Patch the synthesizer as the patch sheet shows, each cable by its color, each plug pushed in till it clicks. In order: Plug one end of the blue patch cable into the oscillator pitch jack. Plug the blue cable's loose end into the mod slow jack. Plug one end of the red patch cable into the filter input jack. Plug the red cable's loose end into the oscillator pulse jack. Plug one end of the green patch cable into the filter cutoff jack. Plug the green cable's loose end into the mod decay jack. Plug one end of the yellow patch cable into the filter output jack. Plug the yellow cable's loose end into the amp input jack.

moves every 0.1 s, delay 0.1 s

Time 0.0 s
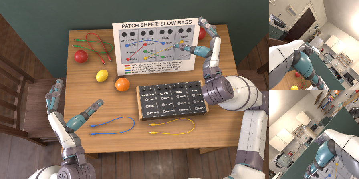C569 R551687379431516570570491571119t521486652i530630654m506630655e647765333 L453671311539515591590513459119t521513652i530370654m506370654e387752219

hold
R500498500e495503501 L500498500
R500494499e485508502 L501494499e504501509
R500488498e477509502 L501488498e508500514
R500484499e475505500 L500484499e509496513
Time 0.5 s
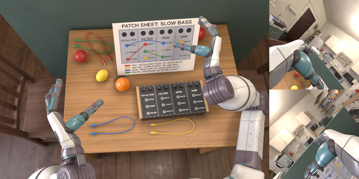C569 R551685378430516570570491571119t521486652i530630654m506630655e644766334 L454669311539515591590513459119t521513652i530370654m506370654e388752221

R500480499e475500498 L500479499e509491510
R500475499e474496497 L501475499e510487510
R500472499e472492497 L501472499e511483511
R500474500e477490496 L501474499501500500500e510484508
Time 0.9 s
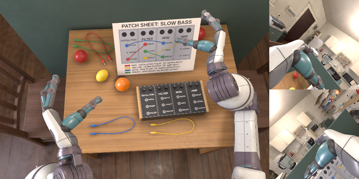C569 R551675378430516570570491571119t521486652i530630654m506630655e633766333 L454659310539515591590513459119t521513652i530370654m506370654e392748226

R500478500e483490494 L500478500e508485504
R500478500e485489494 L500478501e507484503
R500479500e487488493 L500479500e507483502
R499478500e486487494 L500478500e507483503
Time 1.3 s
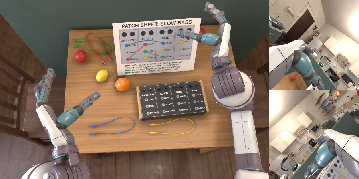C569 R551664378430515570570491571119t521486652i530630654m506630655e624761331 L454648310539515591590514459119t521513652i530370654m506370654e396741229

R500479500e487488494 L500479500e507484503
R500480500e487488494 L500480500e507484503
R500481501e488488494 L500481501e507485503
R499480501e487487494 L500480501e507484504
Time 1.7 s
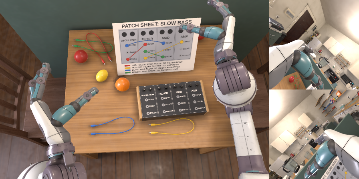C569 R551655378430515570570491571119t521486652i530630654m506630655e618755328 L454639310539515591590514459119t521513652i530370654m506370654e399734230

R499479501e486487494 L500479500e507483504
R500479500e486486494 L500478500e507482504
R500480500e487487494 L500479500e506483504
R500480500e486487495 L500480501e506484504
